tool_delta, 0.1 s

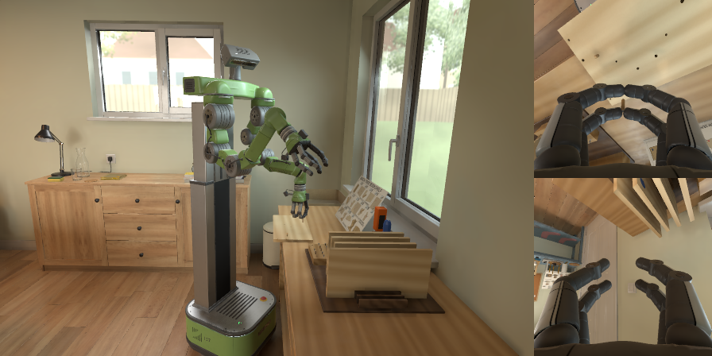R 174 177 1033, 57 64 -51, 67 0 74, 36, tips 18 -26 147, 18 26 147, -18 26 147, -18 -26 146. L 178 526 1519, 4 100 -3, 49 0 87, 0, tips 18 8 130, 18 -5 130, -18 -8 131, -18 9 131. Base. Camera 1362, 0 20 98, 100 -1 0

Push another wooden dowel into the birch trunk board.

R500500500500500500501i500501500m500501500r500499500 L533529508500500501500t500499500i500501500m500504498r500496498 B500500500
